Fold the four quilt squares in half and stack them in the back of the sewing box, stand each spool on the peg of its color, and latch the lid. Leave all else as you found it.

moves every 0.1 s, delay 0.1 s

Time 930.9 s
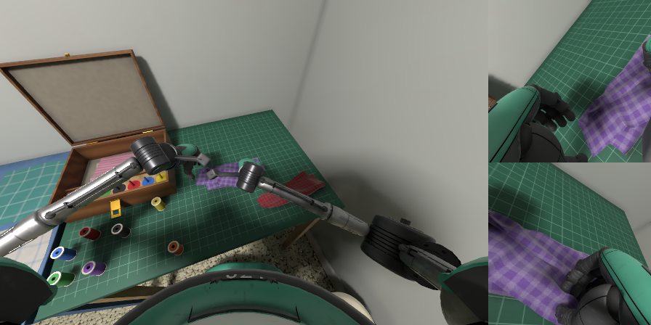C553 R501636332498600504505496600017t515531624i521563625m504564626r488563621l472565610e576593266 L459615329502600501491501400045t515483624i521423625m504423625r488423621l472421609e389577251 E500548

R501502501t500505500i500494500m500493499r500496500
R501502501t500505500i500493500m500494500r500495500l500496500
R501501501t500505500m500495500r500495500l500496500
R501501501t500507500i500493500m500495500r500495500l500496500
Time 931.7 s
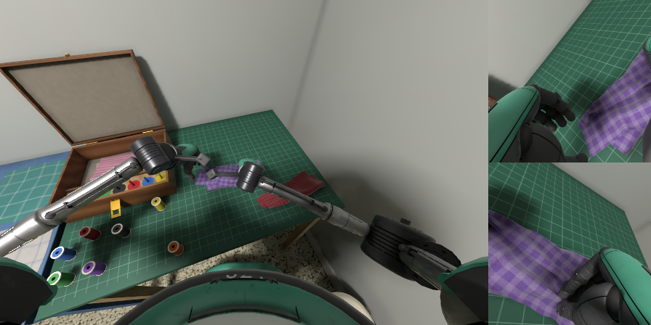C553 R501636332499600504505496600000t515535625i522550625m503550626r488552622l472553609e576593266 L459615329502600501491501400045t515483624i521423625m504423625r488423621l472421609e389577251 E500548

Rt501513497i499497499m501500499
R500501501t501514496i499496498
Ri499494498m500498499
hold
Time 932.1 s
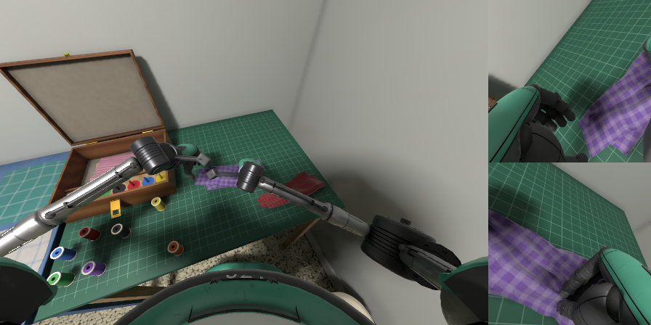C553 R501636332499600504505496600000t515538625i521551626m504551626r488547622l472549609e576593266 L459615329502600501491501400045t515483624i521423625m504423625r488423621l472421609e389577251 E500548

hold
hold
hold
R501501500
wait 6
R500502501
hold
R501501500
hold
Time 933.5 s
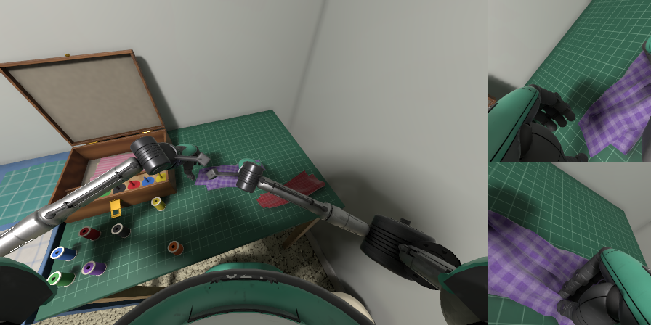C553 R501636332499600504505496600000t515538625i521551626m504551625r488547622l472549609e576593266 L459615329502600501491501400045t515483624i521423625m504423625r488423621l472421609e389577251 E500548

hold
hold
R500499500
R500497501500499501500
R501494502
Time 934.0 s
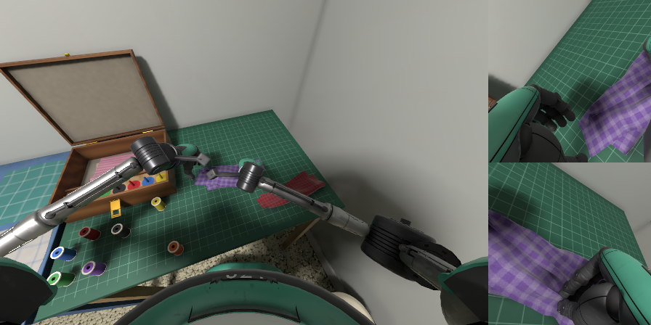C553 R501636332499600504505496600000t515538625i521551626m504551625r488547622l472549609e577593266 L459615329502600501491501400045t515483624i521423625m504423625r488423621l472421609e389577251 E500548

R501492502499498501500
R501492502499496501500
R501493503499493501500
R502494505500491500500
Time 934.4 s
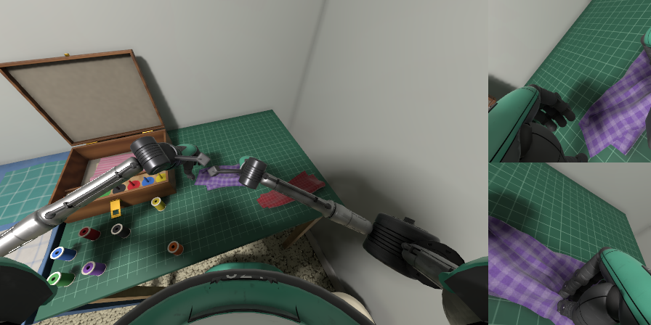C553 R501633333497600503500497600000t515538625i521551626m504551625r488547622l472549609e579592267 L459615329502600501491501400045t515483624i521423625m504423625r488423621l472421609e389577251 E500548

R503495506500491499500
R504496508500491500500
R505496510500490500500
R506497510499491500500
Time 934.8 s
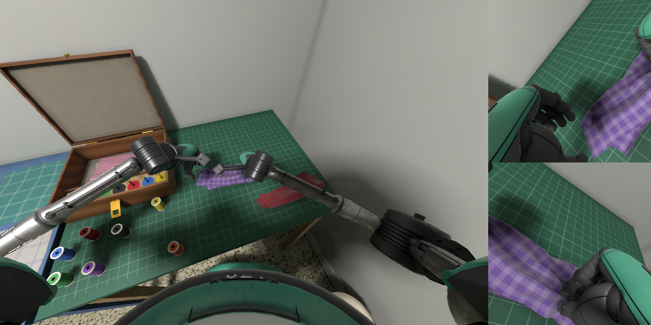C553 R502631336497600502486498599000t515538625i521551626m504550625r488547622l472549609e582589268 L459615329502600501491501400045t515483624i521423625m504423625r488423621l472421609e389577251 E500548

R505498509499493500500
R504499507500494500500
R503499505500496500500
R501499503
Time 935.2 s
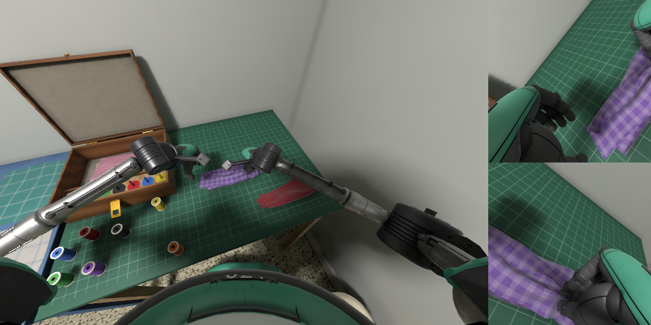C553 R504630339497600501475499597000t515538625i521552626m504550625r488547622l472549609e584587270 L459615329502600501491501400045t515483624i521423625m504423625r488423621l472421609e389577251 E500548

hold
R500500500
hold
hold
R500500498501499500500 L500500499
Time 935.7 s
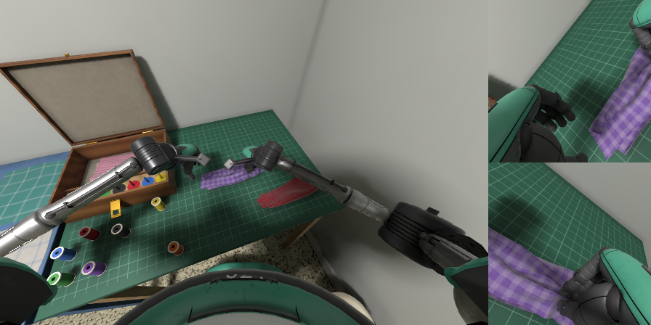C553 R505630340497600501475499597000t515538625i521552626m504550625r488547622l472549609e584587270 L459615329502600501491501400045t515483624i521423625m504423625r488423621l472421609e389577251 E500548

R501500497 L501501499
R502500495500499500500 L501502498
R502499493500498500500 L502503497
R503499492500498500500 L502504496
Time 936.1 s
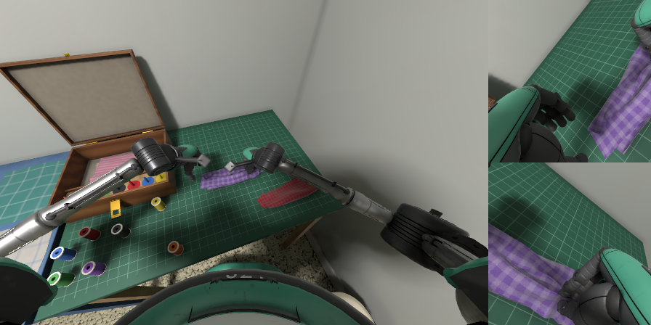C553 R505630338497600501473498596000t515538625i521552626m504550625r488547622l472549609e586587269 L460616328502600501491501400045t515483624i521423625m504423625r488423621l472421609e389577250 E500548

R503500491500497500500 L502504496
R503500490500497500500 L502504496501499500500
R503500490500498500500 L503504496
R502500490500498500500 L503505495
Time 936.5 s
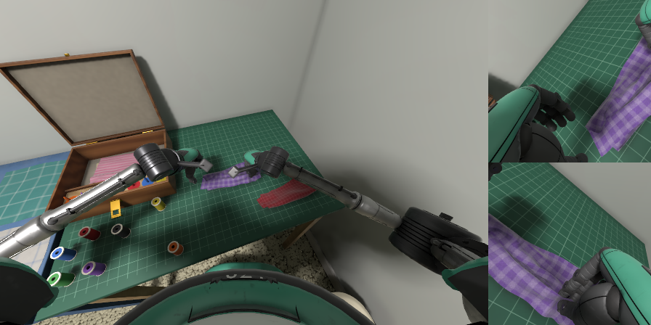C553 R506630334497600502469498595000t515538625i521552626m504550625r488547622l472549609e589587266 L461618326502600501492502400045t515483624i521423625m504423625r488423621l472421609e389578249 E500548

R503500490499497500500 L502505496
R503500491499497500500 L502505496
R503499491500497500500 L503504496
R503500490500497499500e508496497 L503504496500499501500
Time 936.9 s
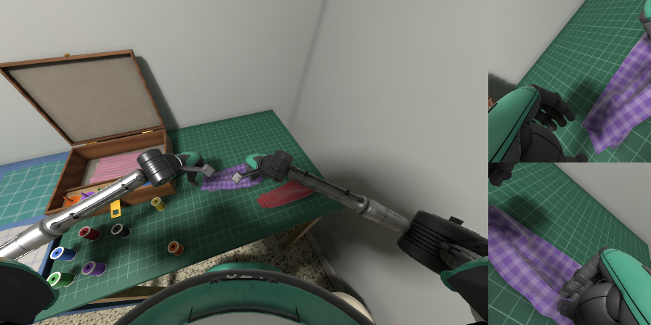C553 R508630330497600501465498594000t515538625i521552626m504550625r488547622l472549609e592586264 L462620324502600501492502400045t515483624i521423625m504423625r488423621l472421609e389579248 E500548

R503500490e508496498 L503504496
R503499492500498500500 L502504496
R502499493500498500500 L501504496
R501499495500498500500 L501503497
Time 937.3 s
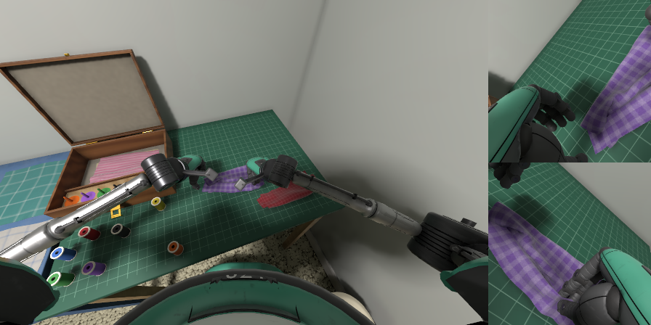C553 R509630326498600501462498593000t515538625i521552626m504550625r488547622l472549609e595585263 L463622323501600501493501400045t515483624i521423625m504423625r488423621l472421609e390580247 E500548

R501500496
L501500499
hold
L500500500
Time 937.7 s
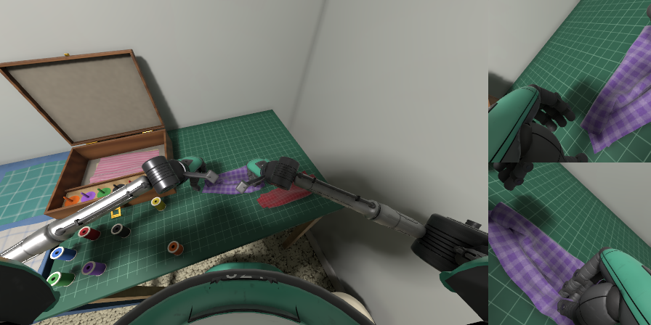C553 R509630325498600501461498592000t515538625i521552626m504550625r488547622l472549609e596584262 L463623322501600501493501400045t515483624i521423625m504423625r488423621l472421609e390580247 E500548

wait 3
L501500498t500494500i500506500m500506500r500505500l500505500
L503501496500501500500t500488500i500511500m500512500r500511500l500510500
R500500500500499500500 L505503494500502500500t500488500i500512500m500512500r500512500l500511500
L506504493501502500500t500489500i500513500m500513500r500512500l500512500
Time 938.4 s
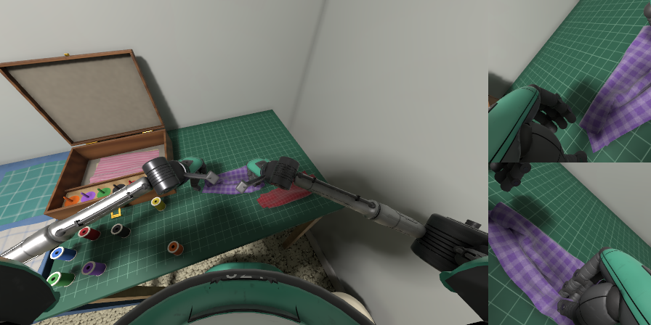C553 R509630325497600501461498592000t515538625i521552626m504550625r488547622l472549609e596584262 L464623321501600501492501400029t515475624i521431626m504431626r488430622l472428609e390580247 E500548

R501500500500499500500 L507505492501502500500t500492500i500506500m500506500r500505500l500505500
L507505491501503500500t500497500i500505500m500505500r500505500l501506500
R500499500501499500500 L506505492501503501500t500501500r500503500
L505505493501503501500t500495498i500505499m500503499
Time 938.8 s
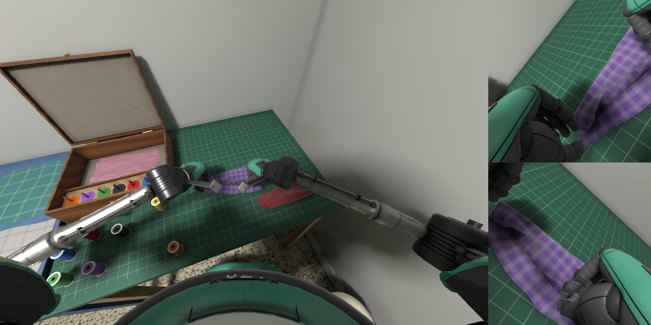C553 R509630325497600501460498591000t515538625i521552626m504550625r488547622l472549609e596584262 L467625318501600503488503401011t515467624i521440626m504441626r488439622l472437610e390581245 E500548

R500500499500499500500 L505506494500503500500t500498500i500501500m500501500
R500500499500498500500 L504506495501503500500t500496499i500502499m500501499
L503506496501503500500t501493498i500504498m500502499
R500500500500499500500 L502505497501503501500t500501501i500499500m500499500
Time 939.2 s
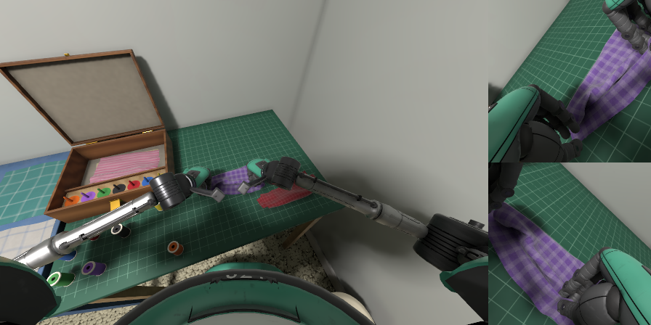C553 R509630325498600502458498591000t515538625i521552626m504550625r488547622l472549609e597584262 L469628315501600504483504401005t515464624i521443625m504443625r488441622l473439609e390582244 E500548

L501505498501503501500
R500500500500499500500 L501506499501503500500
L501507501501502500500t500501500
R500500500 L501507503
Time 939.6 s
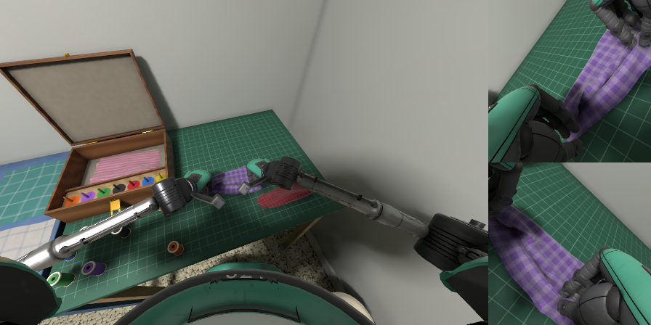C553 R509630325497600501457498590000t515538625i521552626m504550625r488547622l472549609e597584262 L469630315500600505479505402008t515465625i521442625m504442625r488441622l473439609e390582243 E500548

R500501500 L502506506501501500500
R500502500 L502505508
L502504508501501501500
R500501500 L503503508
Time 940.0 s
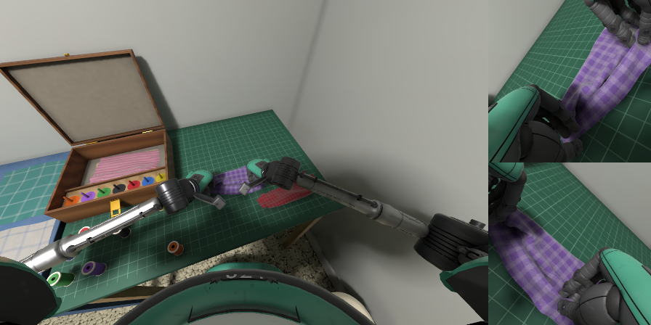C553 R509631325497600501456498590000t515538625i521552626m504550625r488547622l472549609e597584262 L470633318500600507478506403008t515465624i521442625m504441625r488441622l473439609e392583244 E500548

L502502509
R500501500 L502501508
L502500508
L501500507
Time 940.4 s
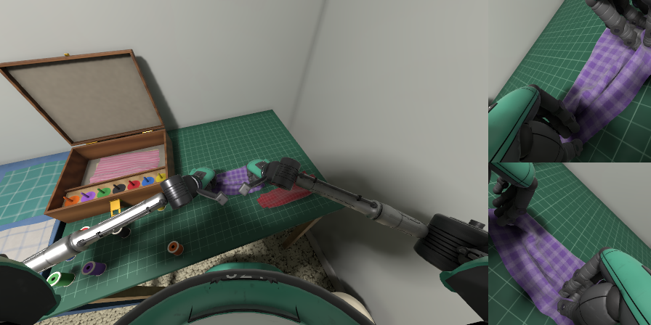C553 R509631325497600501456498590000t515538625i521552626m504550625r488547622l472549609e597584262 L471634321499600507477507403008t515465624i521442625m504441625r488441622l473439609e394585246 E500548

L501500506
R500500500 L501500504
hold
hold
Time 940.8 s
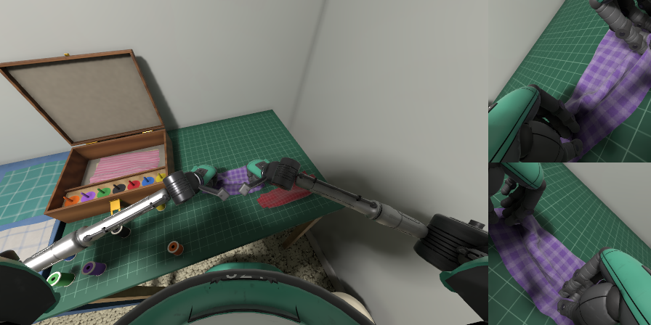C553 R509631325497600501456498590000t515538625i521552626m504550625r488547622l472549609e597584262 L471634323499600507477507403008t515465624i521442625m504441625r488441622l473439609e395585247 E500548

hold
L500500500
L500501500
hold
L500502500
hold
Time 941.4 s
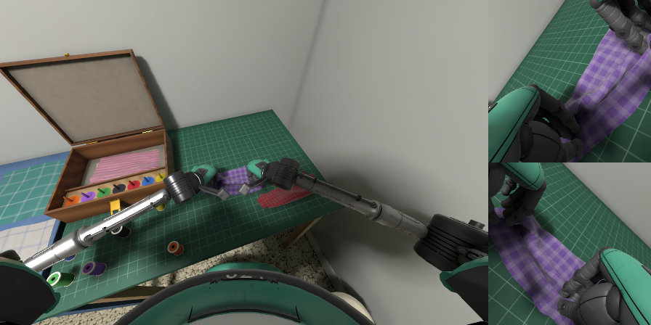C553 R509631325497600501456498590000t515538625i521552626m504550625r488547622l472549609e597584262 L471635324499600507477507403008t515465624i521442625m504441625r488441622l473439609e395585247 E500548

L500501500
L500501500
L500502500
L500502500
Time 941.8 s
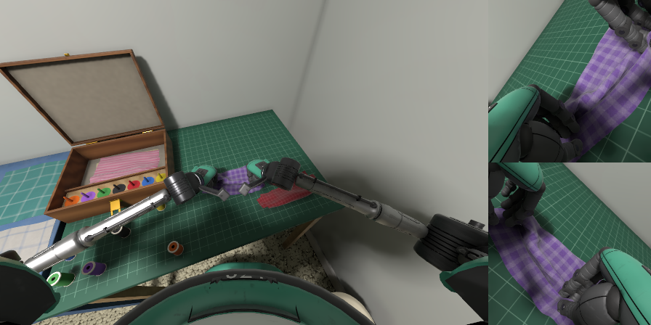C553 R509631325497600501456498590000t515538625i521552626m504550625r488547622l472549609e597584262 L471635324499600507477507403008t515465624i521442625m504441625r488441622l473439609e395586247 E500548

hold
L500501500
L500502500
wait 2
R500500500 L500501501t500507500i500494500m500494500r500494500l500494500
L500501502t500515500i500488500m500489500r500490500l500489500
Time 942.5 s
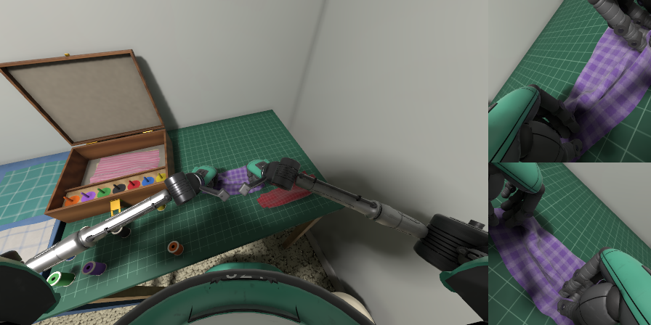C553 R509631325497600502456498590000t515538625i521552626m504550625r488547622l472549609e597584262 L471636324499600507477507403010t515465624i521441625m504440625r488440622l473438610e395586247 E500548

L500501503t500523500i500484500m500486500r500485500l500489500
L501501503t501528499i500482500m500485500r500484500l500485500
L501501502t501525499i500488500m500488500r500488500
L500501501t501520499i500494500l500492499
